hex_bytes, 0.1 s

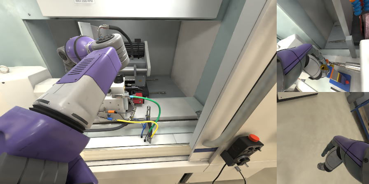R 331 818 -269, -32 88 -36, 90 39 16, 13, tips 14 27 125, 15 66 125, 6 44 74, -10 40 66. L -393 266 556, 0 100 0, 71 0 -70, 17, tips 14 -29 124, 23 -59 125, 6 -63 125, -10 -43 56. Base. Head 37 31. Camera 1458, 0 52 85, 100 0 0

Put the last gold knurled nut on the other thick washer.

800800800800800800DC080080080080080080080080080080080080080080080F800800800FA3800800800800800800800800800800800800800800800800800
